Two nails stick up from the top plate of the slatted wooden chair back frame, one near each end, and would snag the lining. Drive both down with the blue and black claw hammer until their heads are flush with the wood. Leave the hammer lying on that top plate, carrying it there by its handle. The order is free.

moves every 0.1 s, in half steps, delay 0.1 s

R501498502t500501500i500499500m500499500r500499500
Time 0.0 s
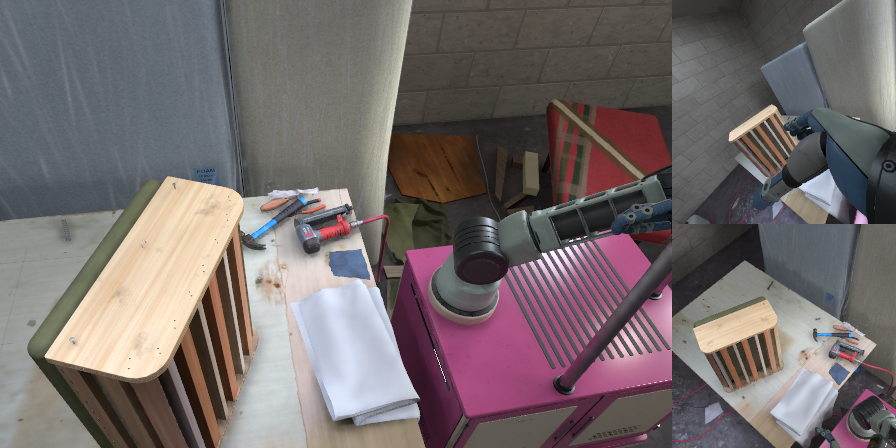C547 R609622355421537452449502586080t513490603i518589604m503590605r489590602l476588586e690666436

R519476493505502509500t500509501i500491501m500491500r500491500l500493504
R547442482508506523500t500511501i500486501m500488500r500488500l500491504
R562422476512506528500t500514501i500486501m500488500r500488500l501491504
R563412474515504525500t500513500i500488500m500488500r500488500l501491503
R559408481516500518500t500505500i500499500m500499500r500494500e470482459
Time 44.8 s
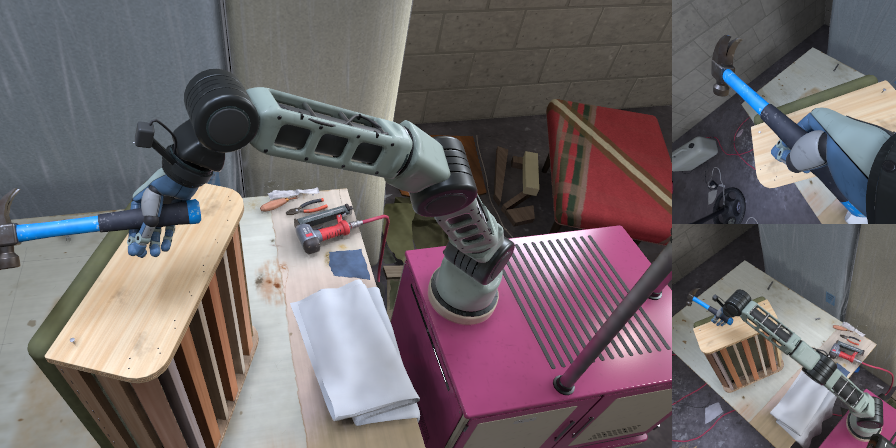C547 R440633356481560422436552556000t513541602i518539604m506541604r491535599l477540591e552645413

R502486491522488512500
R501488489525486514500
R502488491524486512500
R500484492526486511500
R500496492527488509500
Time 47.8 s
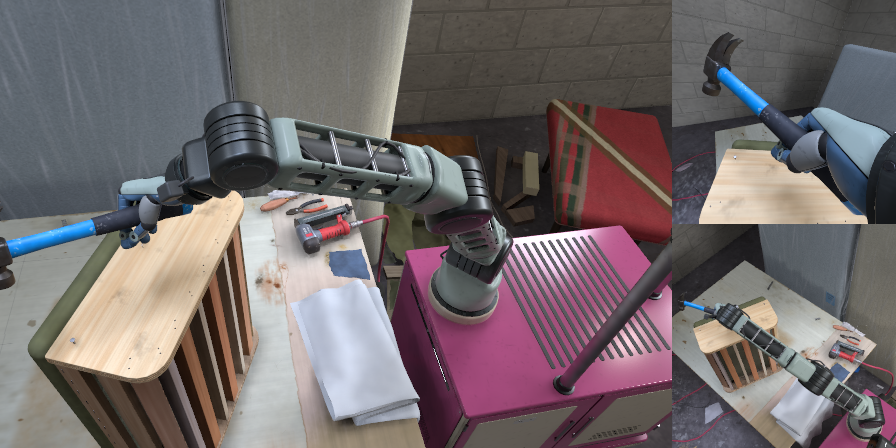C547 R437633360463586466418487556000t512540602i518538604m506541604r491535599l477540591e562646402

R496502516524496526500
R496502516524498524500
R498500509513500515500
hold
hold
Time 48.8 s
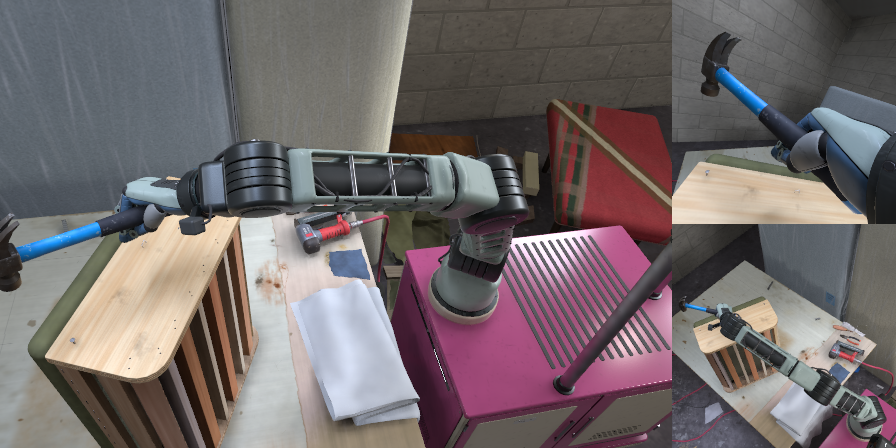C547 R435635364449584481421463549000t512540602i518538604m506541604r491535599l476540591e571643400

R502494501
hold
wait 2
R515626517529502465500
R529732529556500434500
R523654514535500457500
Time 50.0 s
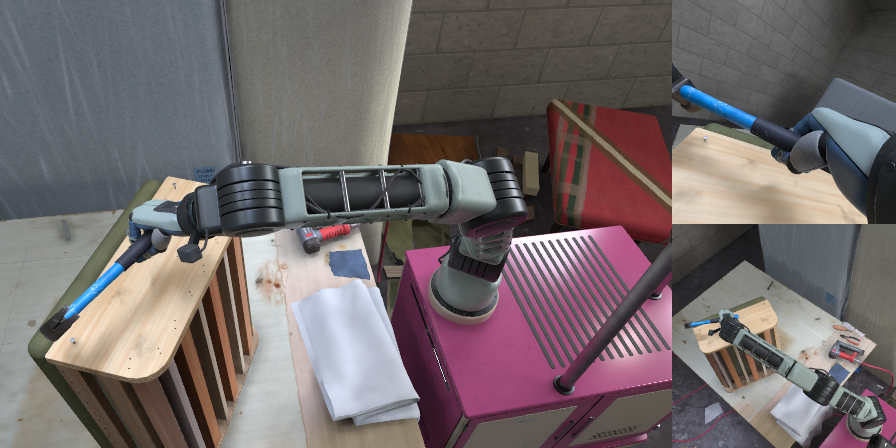C547 R435636364452586482420466550000t512540602i517538604m506540604r491535599l477540591e569644401

hold
hold
R502492501488504495500
R502490501480508487500
R501488502477508484500i498478486
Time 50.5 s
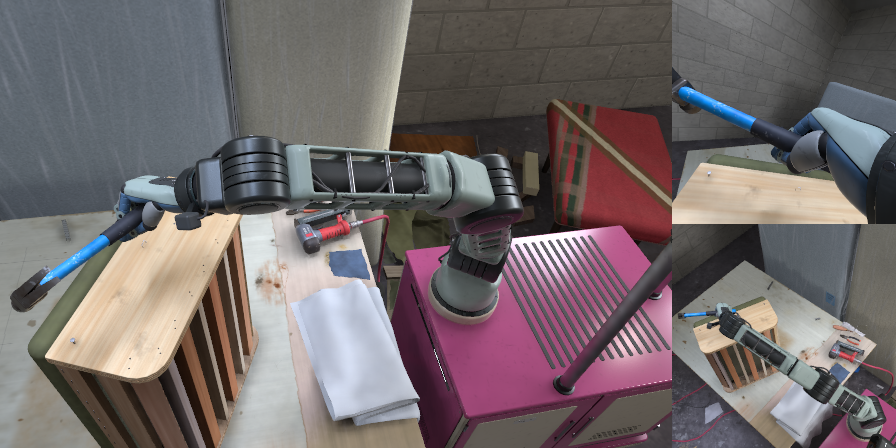C547 R435634363451584478421468553000t512540602i517538604m506540604r491535599l477540591e568644401

R502488499477506484500
R502490501477508484500
R502490501475508484500i498477485
R501488502475508484500
R503508503482508480500
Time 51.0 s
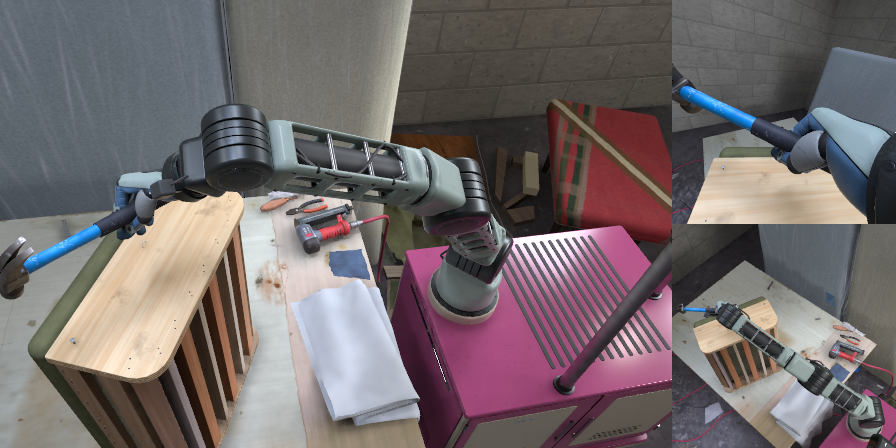C547 R435632363463586464423493563000t512540602i517538604m506540604r491535599l477540591e556648403

R512606513514506461500
R523706521543502440500e506524455
R521674515538500452500
R510546506513500486500
R495410497482500524500
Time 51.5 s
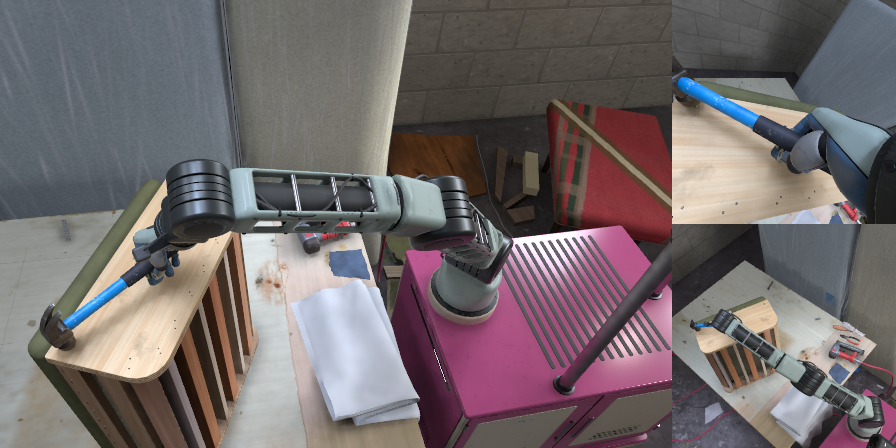C547 R439663366495598480428511568000t512540602i517538604m506540604r491535599l477540591e552653398

R481302485455500554500i498478486
R484308488457500552500
R495406495476498526500
R499478496
Ri498477485
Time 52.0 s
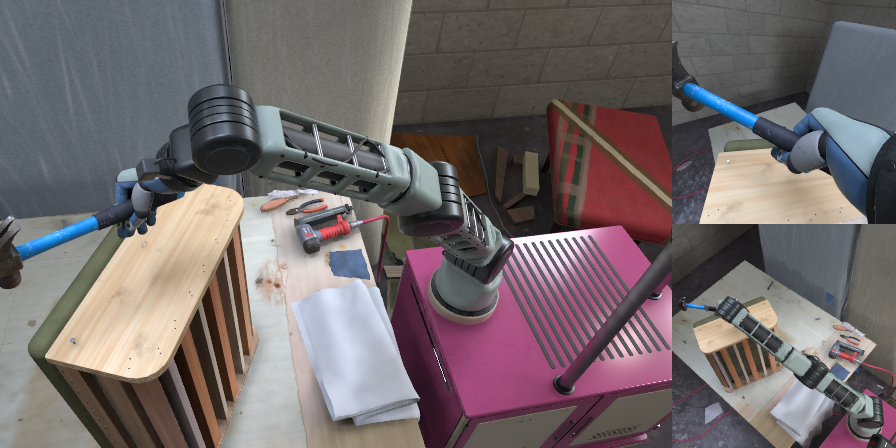C547 R435631363469585457425506566000t512540602i518538604m506540604r491535599l477540591e548651405

hold
R506496498492502500500
R510502491481506493500
R516572499497508474500
R523678516531504449500
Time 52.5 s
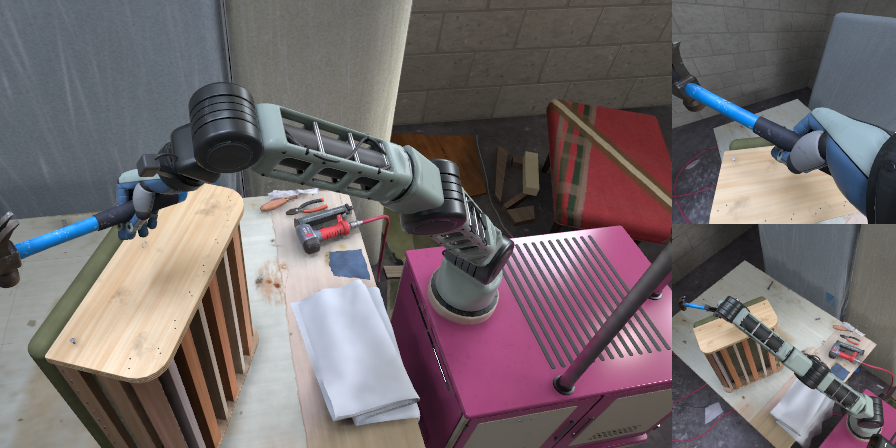C547 R436634362472583452427514567000t512540602i517538604m506540604r491535599l477540591e549651405

R528702519544500444500
R515600510
R500464500494500508500
R484338488465500543500
R480294481452500557500
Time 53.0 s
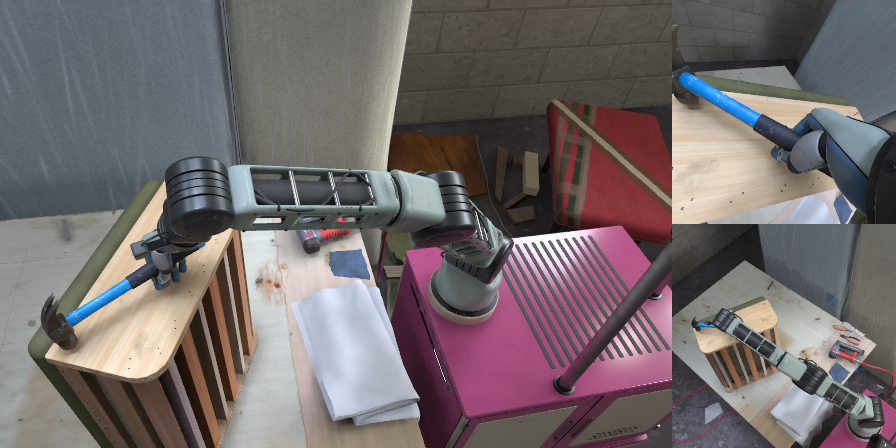C547 R440660364494595469432519571000t512540602i517538604m506540604r491535599l477540591e551652401

R489362491467500538500
R497458497
R499494498
hold
R505530505506500492500
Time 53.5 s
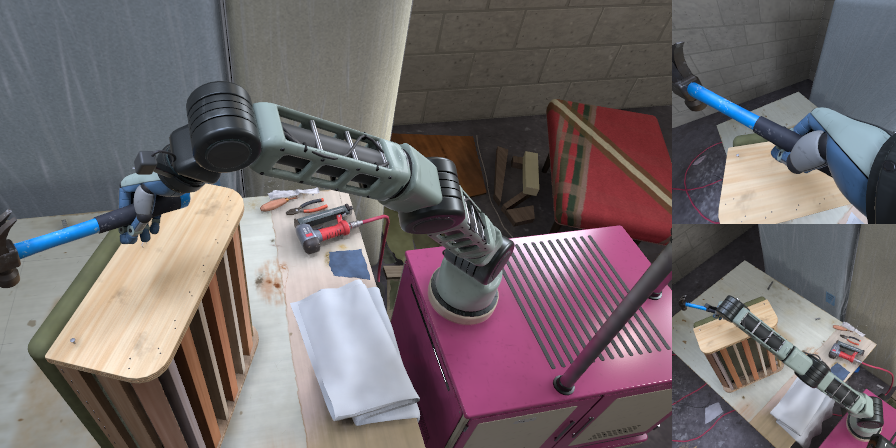C547 R436632361471581449428516567000t512540602i517538604m506540604r491535599l477540591e548651406

R518646513535500461500e521508463
R528720519552500442500e517524443
R522636510531500462500
R505484503497500503500
R487352491463500540500
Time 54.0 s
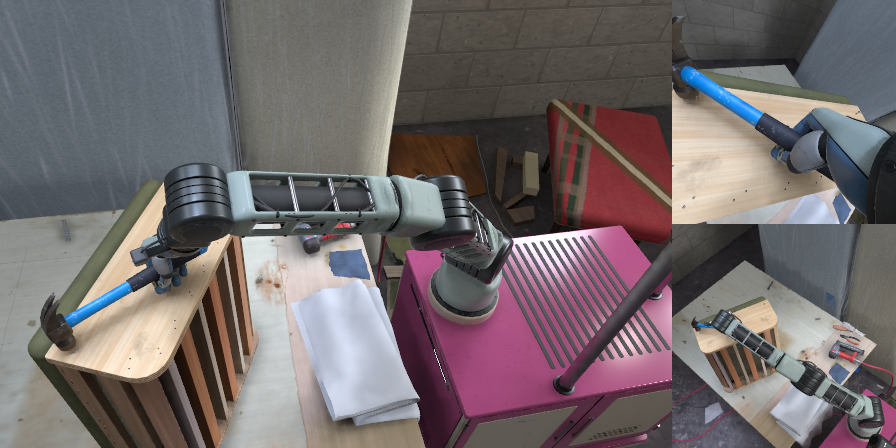C547 R441665364498596472433520572000t512540602i517538604m506540604r491535599l477540591e551653399

R480296481447502555500
R489350491461502538500
R495448495483500515500
R499492496
hold
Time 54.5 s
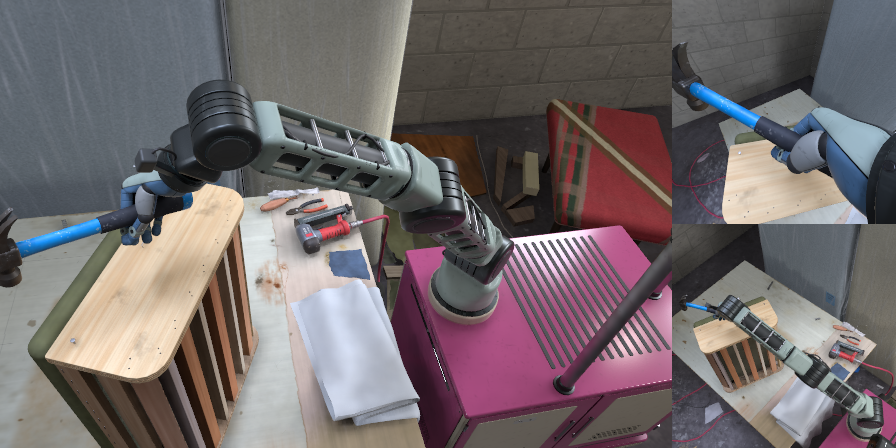C547 R437633360472580447428520567000t512540602i517538604m506540604r491535599l477540591e548651406

R505524505507500494500
R516640514535500461500
R528722517551500440500
R521638507531500464500
R504486501499500502500
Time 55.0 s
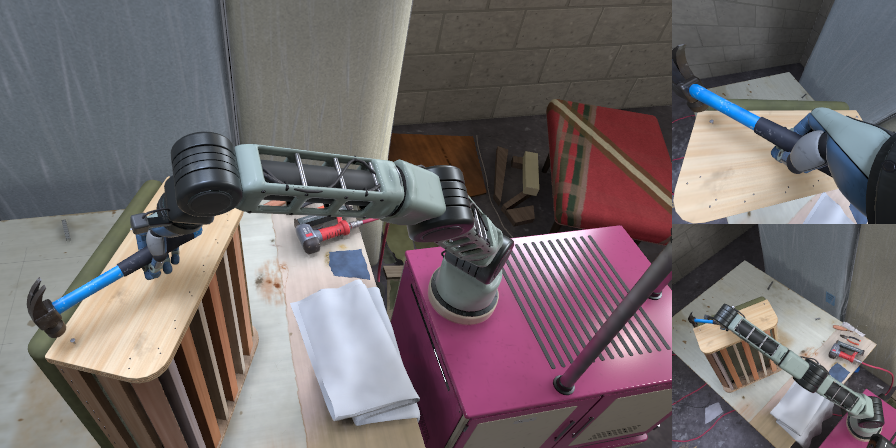C547 R440661363495594466433522571000t512540602i517538604m506540604r491535599l477540591e551652400

R485350492465498539500i498478486
R477294484450498558500
R487348491464500541500
R496452495487500514500
R499492498
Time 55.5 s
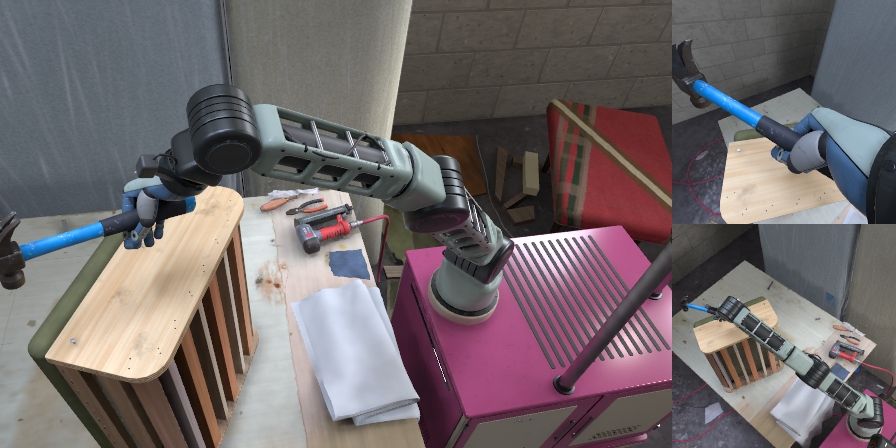C547 R437633360473580447428520566000t512540602i517538604m506540604r491535599l477540591e548650406

R502492501497500503500t512528482
hold
hold
R518628512530500467500e517510464
R533738520557500436500e518524439
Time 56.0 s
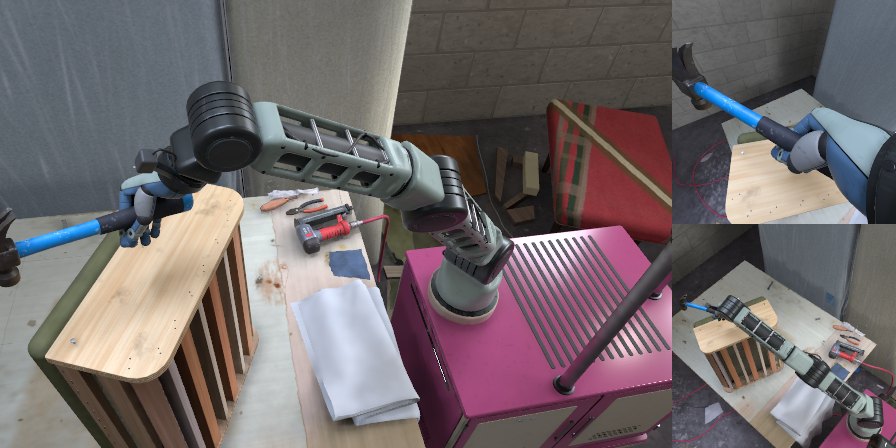C547 R437633360472579446428520566000t512540602i517538604m506541604r491535599l477540591e549650407

R526660509538500458500
R507506504503498497500
R486362494469498536500i498478485
R475290484450496558500
R487342491463498544500
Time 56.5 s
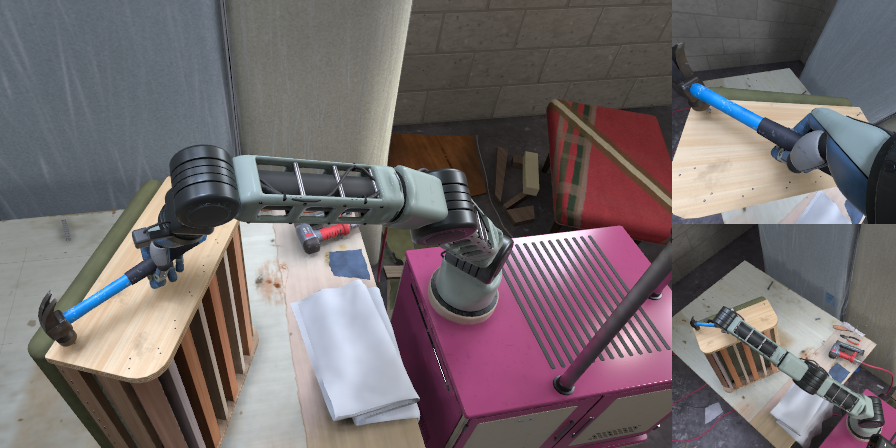C547 R439653361488591459431522569000t512540602i518538604m506541604r491535599l477540591e551651402

R495440497485500519500
Ri498478486
R502494501
R505514503503500497500
R515632515530500467500
